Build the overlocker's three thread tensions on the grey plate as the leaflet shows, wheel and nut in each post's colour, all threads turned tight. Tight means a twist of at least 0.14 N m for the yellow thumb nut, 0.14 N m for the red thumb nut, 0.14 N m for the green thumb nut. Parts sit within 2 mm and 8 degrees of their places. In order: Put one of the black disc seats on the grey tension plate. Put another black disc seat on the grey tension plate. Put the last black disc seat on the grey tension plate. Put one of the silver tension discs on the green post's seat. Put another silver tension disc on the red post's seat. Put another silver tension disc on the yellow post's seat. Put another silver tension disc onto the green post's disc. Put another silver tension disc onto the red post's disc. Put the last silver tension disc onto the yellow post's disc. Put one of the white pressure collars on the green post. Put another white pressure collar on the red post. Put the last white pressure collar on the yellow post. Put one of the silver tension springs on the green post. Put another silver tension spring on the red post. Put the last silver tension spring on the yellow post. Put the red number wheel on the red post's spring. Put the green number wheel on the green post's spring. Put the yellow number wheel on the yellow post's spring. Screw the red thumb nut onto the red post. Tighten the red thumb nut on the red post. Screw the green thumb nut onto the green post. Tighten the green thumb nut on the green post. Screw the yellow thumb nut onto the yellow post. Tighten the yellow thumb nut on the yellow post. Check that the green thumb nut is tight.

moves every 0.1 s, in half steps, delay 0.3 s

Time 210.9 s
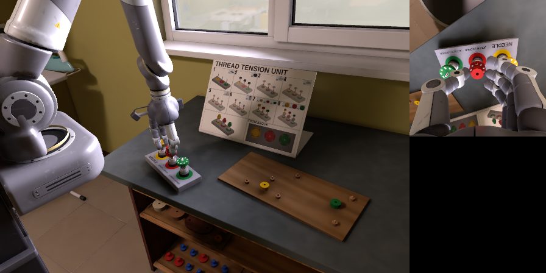C532 R460639465500600500449500586033t500471676i530527678m500527678r470527678e451481423

R500500500500390500500t500504500i500495500m500495500r500495500
R501502502500394500500
R501502502500428500500t500504500i500495500m500495500r500495500
R500500500500472500500t500504500i500496500m500499500
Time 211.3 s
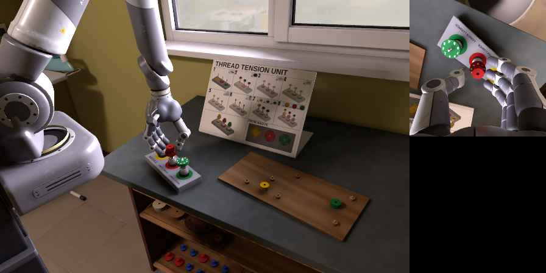C532 R460639464500600500402500519032t500472676i530526678m500527678r470526678e458483418

Rt500501500i500500499r500499500
Rt500504499i500499499m500497499r500499499
R502500499500504500500t500507497i500498499m500495498r500497499
R500500500500538500500t500513495i500495499m500492498r500495498
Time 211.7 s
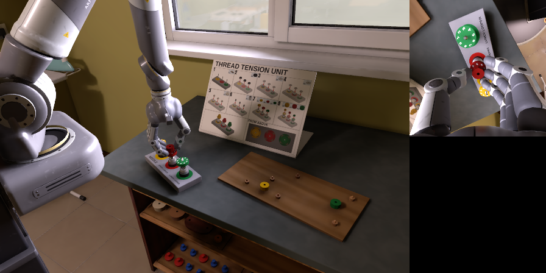C532 R460639465500600500403500475024t500476676i530520678m500524678r470520678e462485415

R499500498500582500500t500514494i500494498m500490497r500494498
R499500498500606500500t500515494i500493498m500488496r500493498
R499500498500614500500t500514495
R497498500500616500500
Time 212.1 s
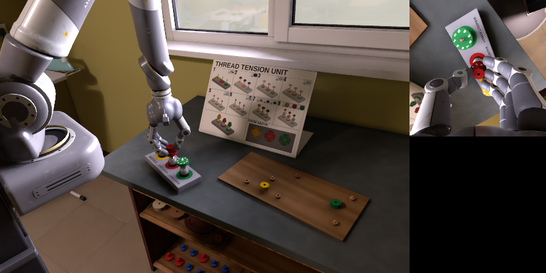C532 R461639465500600500400500496022t500479675i530518677m500523678r470517677e461484415

R497498500500616500500t500514495i500498500m500486496
R496500501500614500500r500499500
R497500502500616500500r500499500
R497498502500616500500i500499500
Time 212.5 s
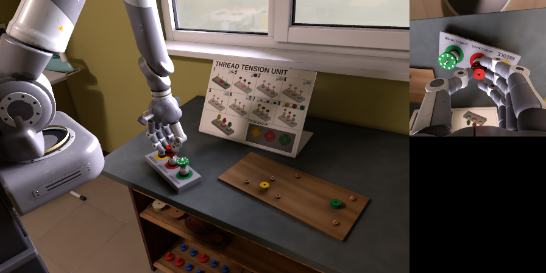C532 R461640464500600500432500573021t500480674i530512675m500524678r470512675e455482421

R498498504500614500500t500514495m500485496r500499500
R498500504500616500500i500499500
R498500504500616500500
R499500506500616500500
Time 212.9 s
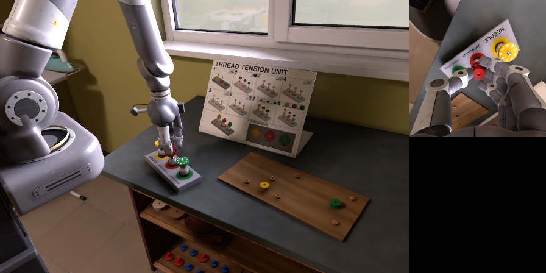C532 R460640464500600500513500599021t500480675i530511675m500524678r470511675e448480426

R501500504500614500500
R501500504500614500500
R502500503500616500500
R502500503500616500500
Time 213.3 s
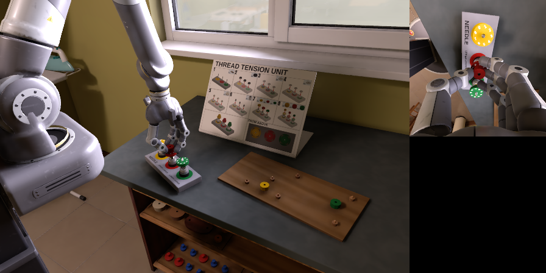C532 R460640464500600500585500553021t500480675i530510675m500524678r470510675e441479431

R504500502500616500500
R504500502500616500500t500515494i500499500m500484495r500499500
R504500502500616500500
R504500499500614500500e471506522
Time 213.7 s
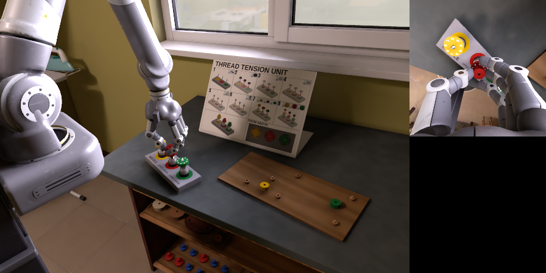C532 R460640465500600500595500469021t500480675i530510675m500524679r470510675e434479436

R504500499500614500500
R503500498500616500500
R503500498500616500500
R502500496500616500500
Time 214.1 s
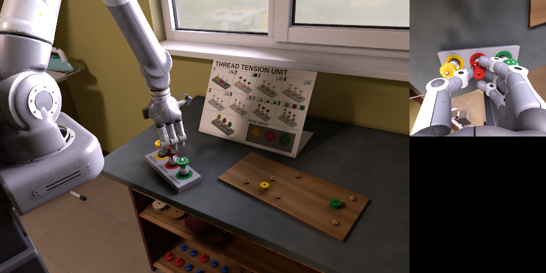C532 R460640465500600500537500407021t500480675i530510675m500524679r470509675e427480441

R502500496500618500500e460514527
R502500496500616500500
R506500491497614500500
R504500492498582501500m500483495r500499500
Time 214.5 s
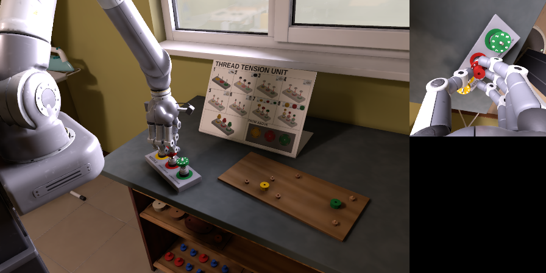C532 R460640465500600500452500412021t500480675i530510675m500524679r470509675e419482447

R499500496500536500500
Rm500482494
hold
R500500500
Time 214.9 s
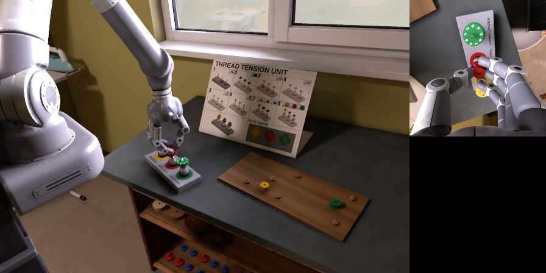C532 R461639465500600500407500462022t500480675i530509675m500525679r470509675e410486453

hold
hold
hold
hold
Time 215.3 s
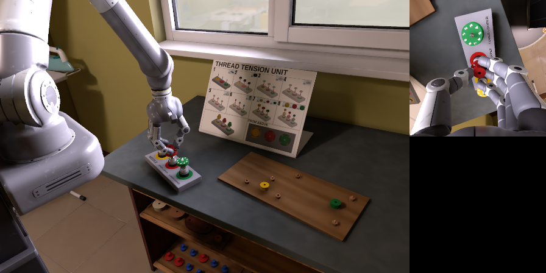C532 R461639466500600500407500463021t500481675i530509675m500525679r470508675e410487454

R500500500
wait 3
R499500496500504500500t500509497m500488497
R498500494500506500500t500501500m500498500
R498500494500508500500t500499500i500501500m500501500r500501500
R498500494500508500500t500498500i500503500m500503500r500503500
R500500493500508500500t500497499i500505500m500504499r500505500
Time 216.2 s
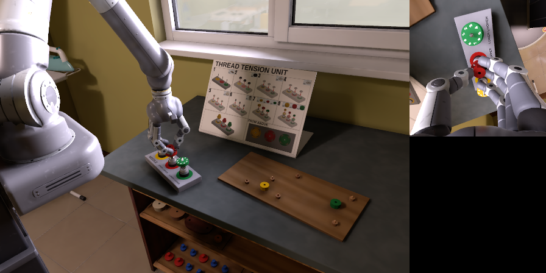C532 R461639465500600500406500465022t500480675i530509675m500525679r470508675e410487454

R499498496500508500500t500495499i500510501m500506499r500510501
R499496498t500492500i500513502m500503499r500514502
R500492500t500492500i500512502m500499499r500513502
R500486500t500497501i500508502r500509502
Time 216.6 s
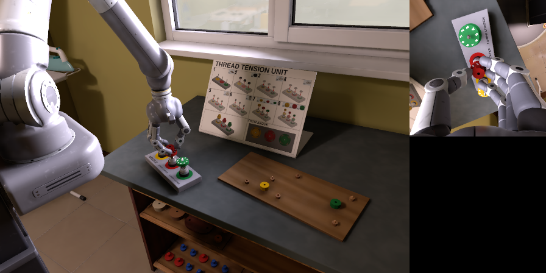C532 R461639465500600500405500470029t500476676i530513675m500528679r470512675e409487454

R502476499500498500500t500499500i500505501r500506501
R511462494499482498500i500503501r500503501
R524452489500464500500
R552470476500446500500
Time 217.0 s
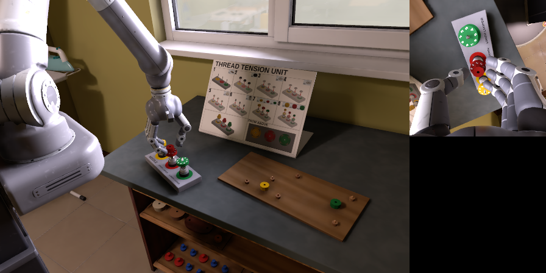C532 R460637465499600500404500471036t500469676i530526677m500529678r470526677e408486453

R578494464500434500500i500501500
R589508458500432500500
R590512457500434500500
R587516457500434500500
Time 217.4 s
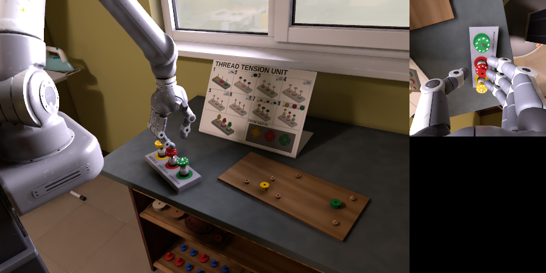C532 R468630460500600500418500442035t500470675i530528678m500528678r470528678e411480446

R589518458500430500500
R592518456500428500500
R597518452502426499500
R603518450502422499500
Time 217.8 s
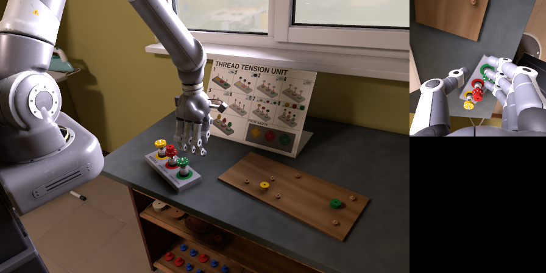C532 R488633451499600500458500409035t500470675i530528678m500528678r470528678e430482443

R607520446502418499500
R610520447502416499500
R612520446500414497500
R613520444499412498500
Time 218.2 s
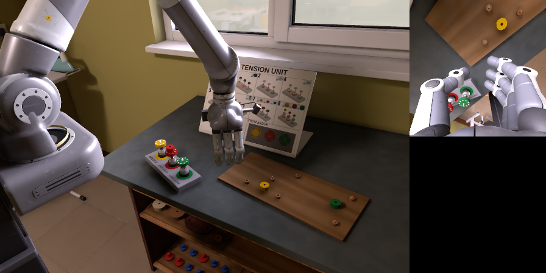C532 R510637440499600500515500401035t500470675i530528678m500528678r470528678e450487436

R612520446500412500500
R612520446502414499500
R613522444502414499500
R612522446502414499500
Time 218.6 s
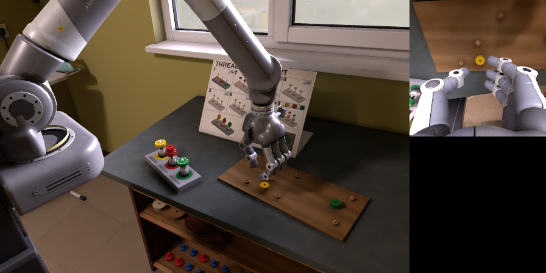C532 R535642428499600499573500431035t500470675i530528678m500528678r470528678e469496424

R611522448502414499500
R610520447500414497500
R595522453500422497500
R570524467502438499500
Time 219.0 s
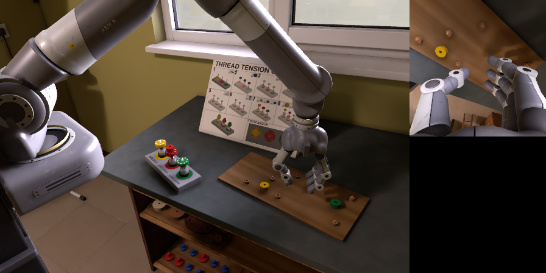C532 R559646416499600500600501490035t500470675i530528678m500528678r470528678e485509410

R542520483500460497500
R516510495500482497500
hold
R500498500
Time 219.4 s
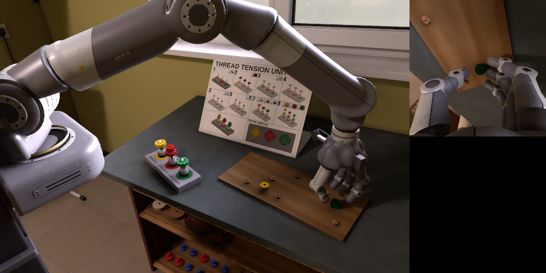C532 R578651406499600500591501542035t500470675i530528678m500528678r470528678e496526398

hold
R500504500500494500500
R498512501500478500500
R498518501500468500500
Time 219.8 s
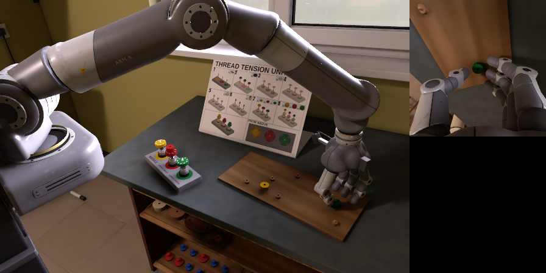C532 R579652406500600500589500546035t500470675i530528678m500528678r470528678e497529397

R498522501500468500500
R500520500500478500500
R500516500500490500500
R500508500
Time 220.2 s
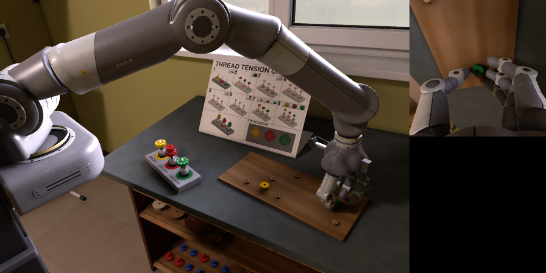C532 R579655406500600500579500561035t500470675i530528678m500528678r470528678e497530396

hold
Rr500501500
Rt500502500i500497500m500497500r500497500
Rt500504500i500495500m500495500r500496500
hold
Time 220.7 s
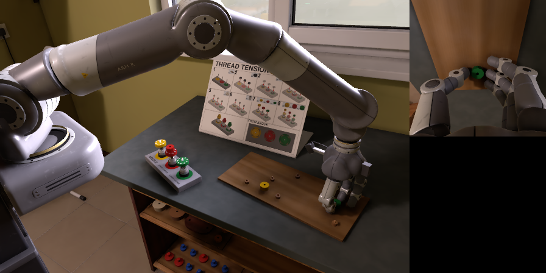C532 R579658406500600500575500566035t500470675i530528678m500528678r470528678e498533395

Rt500504500i500495500m500495500r500496500
Rt500504500i500495500m500495500r500496500
Rt500504500r500496500
Rt500501500i500501500m500499500r500501500
Rt500504499i500500499m500498499r500500499
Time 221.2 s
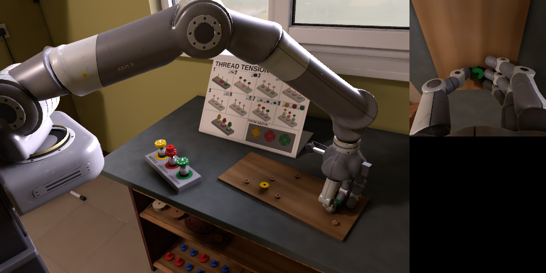C532 R579658406500600500575500566027t500473675i530523678m500524678r470524678e498533395

Rt500507497i500498499m500496498r500498499
Rt500508497m500495498
Rt500508497i500496499m500494498r500496499
Rt500507498
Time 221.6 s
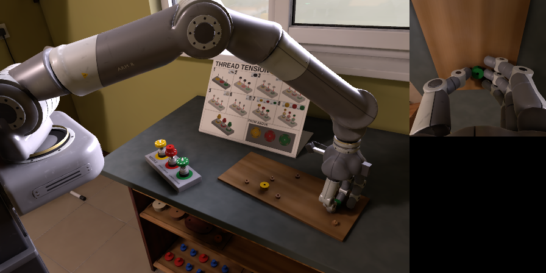C532 R579657406500600500575500566025t500474676i530521677m500523678r470522677e498533395

Rm500493499
Rm500492498
hold
hold
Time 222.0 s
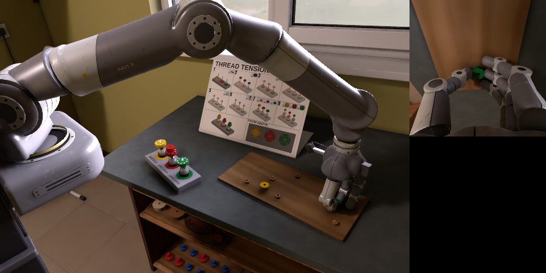C532 R579658406500600500575500566024t500477674i530517676m500524678r470518676e498533395

R500500500
R500496500
R500488500
R498480501500498500500
R485466506500482500500
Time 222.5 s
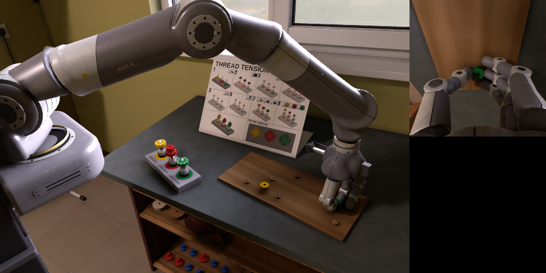C532 R579658406500600500575500566023t500477675i530517676m500524678r470518676e498532395

R465456514500462500500
R434460525500436500500
R403474538500416500500e464418482
R388482544500408500500
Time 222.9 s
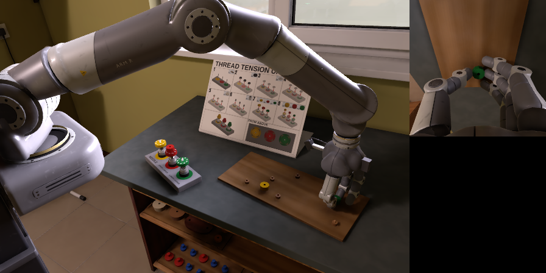C532 R577653407500600500571500571024t500477675i530517676m500524678r470518676e497528395

R388484544498406501500
R388484544498406501500
R388484544500406503500
R387484543500406503500
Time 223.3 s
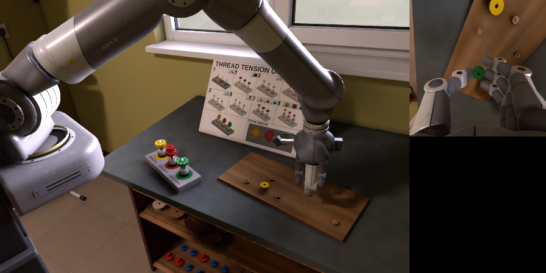C532 R559647414501600500521499598024t500477675i530517676m500524678r470518676e489511392

R388484544500408503500
R388484544500408503500
R388484544501406502500
R388484544501408502500
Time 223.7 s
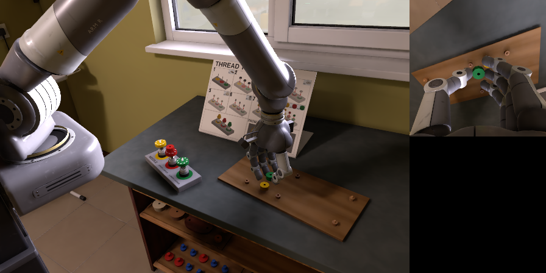C532 R534643424501600500450500587024t500477675i530517676m500524678r470518676e480498391

R388484544498408501500
R388484544498406501500t500505499m500490497
R388484544500406503500
R391484542501408502500
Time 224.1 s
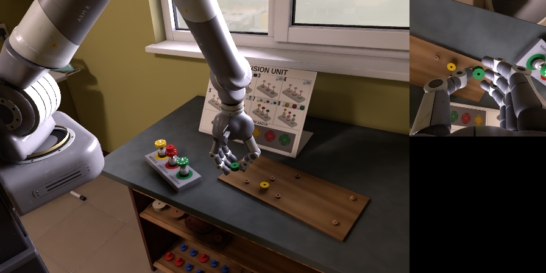C532 R509640434500600500405500533024t500477675i530517676m500524678r470518676e472489392

R397486540501410502500
R415492534500424503500
R440500523500446503500
R471504512501472502500
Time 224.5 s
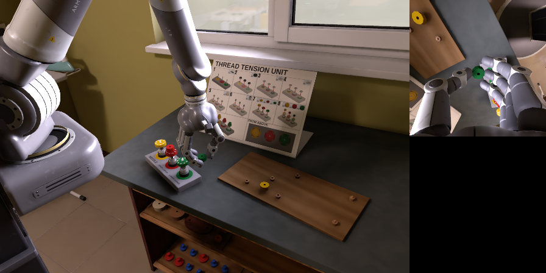C532 R485636444501600500408501462024t500477675i530517676m500523678r470518676e465483395

R491502504
R500500500500500500500
hold
hold
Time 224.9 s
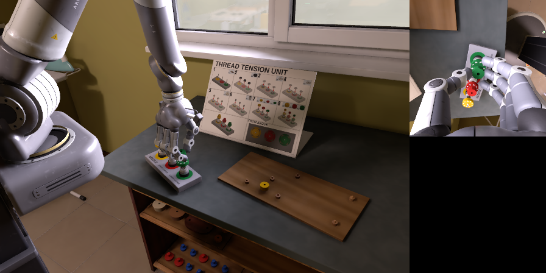C532 R471635449500600500432500427024t500477675i530517676m500523678r470518676e463482399

R499502498
R499506498
R498508501
R498508501
R500508500
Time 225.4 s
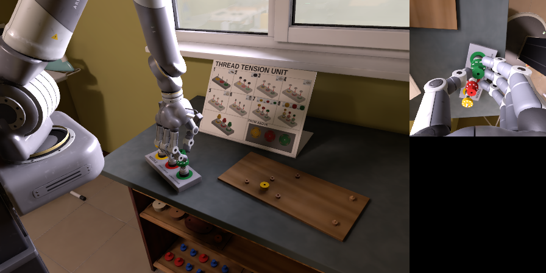C532 R471635449500600500432500427024t500477675i530517676m500523678r470518676e463482399

R502508499
R502508499
R500508500500506500500
R500504500500544500500
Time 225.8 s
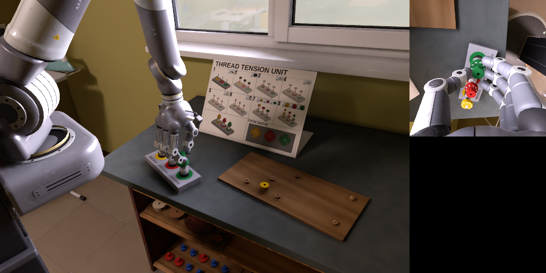C532 R471637449500600500432500427024t500477675i530517676m500523678r470518676e464483400

R500502500500586500500
R500502500500606500500
R500502500500612500500
R500502500500614500500
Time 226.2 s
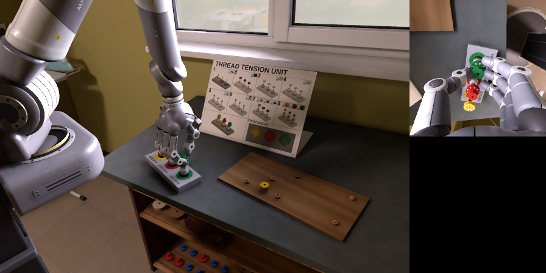C532 R471639449500600500423500437023t500476675i530517676m500523678r470518676e464483402

R499502498500618500500
R499502498500618500500
R499500498500618500500t500507498i500499500r500499500
R499500498500618500500
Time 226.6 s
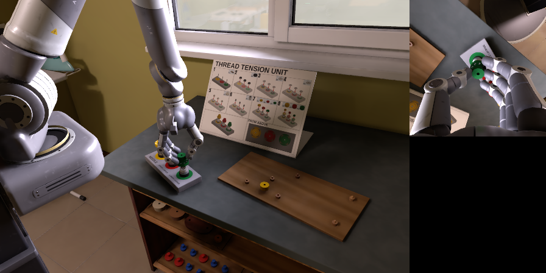C532 R471639450500600500401500514023t500476675i530517676m500523678r470518676e459481408

R497502500500618500500
R497500500500618500500
R497500500500618500500
R498502501500616500500
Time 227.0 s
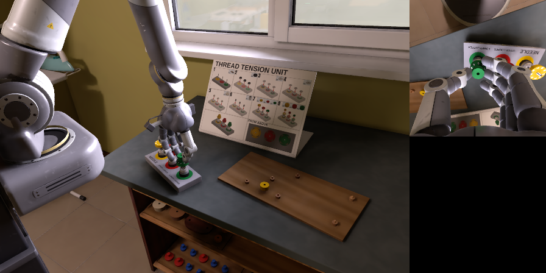C532 R472639449500600500449500586023t500477675i530516676m500522678r470517676e453479414

R498500501500616500500
R498500501500618500500
R497502502500618500500
R500500503500616500500
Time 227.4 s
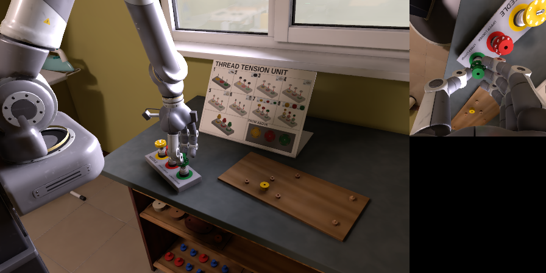C532 R471639449500600500535500594023t500477675i530516676m500522678r470517676e448478421

R500500503500616500500
R501500502502618499500
R500500500500616500500
R500500500500616500500
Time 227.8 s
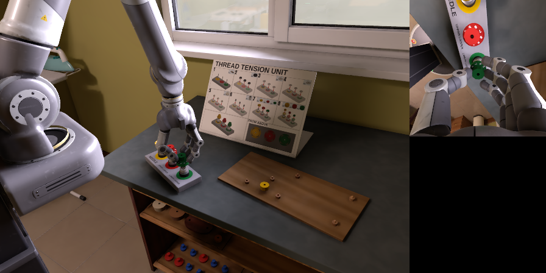C532 R471639449500600500595500531022t500477675i530516676m500522678r470517676e443478426

R500500500500618500500
R500500500499616498500
R500500500499614498500
R500500500500616500500e473508530
